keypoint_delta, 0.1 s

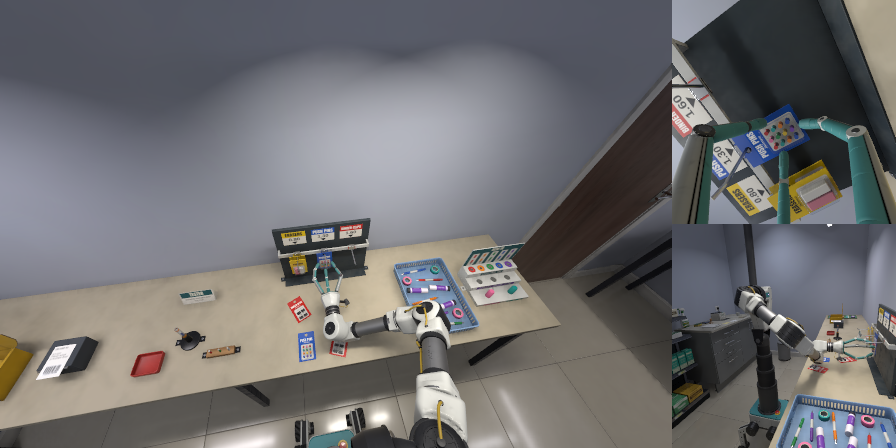R -53 950 637, -17 -3 99, -86 50 -13, 56, tips 0 -36 199, 29 16 199, -30 17 199. Base. Camera 1100, 0 72 69, 100 0 0

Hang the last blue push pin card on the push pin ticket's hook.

R502497466508512503493510497t500497500i504503500m497502500 B500500500
